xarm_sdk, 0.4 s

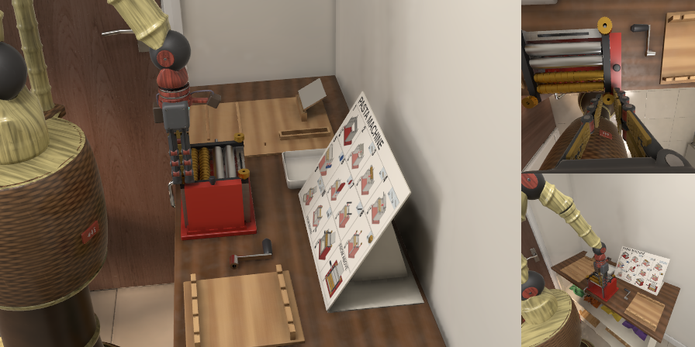R 408 94 158, 0 -2 -100, 48 -88 2, 22. Base. Camera 1177 -1131 1026, -37 77 -52, 91 40 -5
arm.set_servo_cartesian([407.9, 93.9, 157.8, 179.0, 0.4, 28.6])
arm.set_gripper_position(142)
base.move(0.0, 0.0, 0.0)

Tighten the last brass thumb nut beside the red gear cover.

arm.set_servo_cartesian([407.8, 93.5, 157.9, 179.0, 0.5, 28.6])
arm.set_gripper_position(208)
